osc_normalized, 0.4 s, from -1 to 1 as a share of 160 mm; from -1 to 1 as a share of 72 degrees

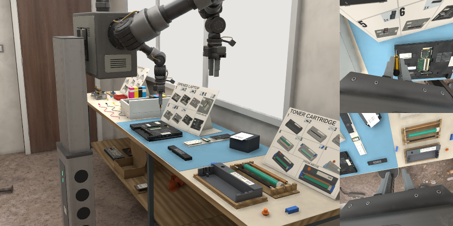R 449 -291 1242, 0 0 -100, -1 -100 0, 30. L 567 452 957, 1 0 -100, -36 -93 0, 14. Base. Camera -498 -1609 1457, 47 85 -24, 88 -48 0

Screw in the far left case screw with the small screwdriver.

[0.000, 0.000, 0.000, 0.000, 0.000, 0.000, 0.46, 0.003, 0.010, 0.000, 0.004, -0.002, -0.655, 1.00, 0.000, 0.000, 0.000]
